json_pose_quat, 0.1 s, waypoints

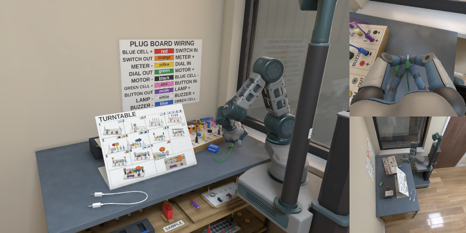R 401 -51 65, 27 -67 -69, -79 25 -55, 16, tips 0 -18 157, 18 0 157, 0 17 157, -18 0 157. Base. Camera -467 866 610, 81 -49 -33, -51 -86 2
{"arm": {"position": [0.401, -0.051, 0.065], "rotation": [0.061, 0.472, -0.789, 0.388], "gripper": 0.016, "thumb": [0.000, -0.018, 0.157], "index": [0.018, 0.000, 0.157], "middle": [0.000, 0.017, 0.157], "ring": [-0.018, 0.000, 0.157]}, "base": [0.000, 0.000, 0.000]}

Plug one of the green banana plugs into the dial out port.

{"arm": {"position": [0.398, -0.062, 0.108], "rotation": [-0.025, 0.354, -0.883, 0.307], "gripper": 0.001, "middle": [0.000, 0.000, 0.148], "ring": [-0.002, 0.000, 0.149]}}
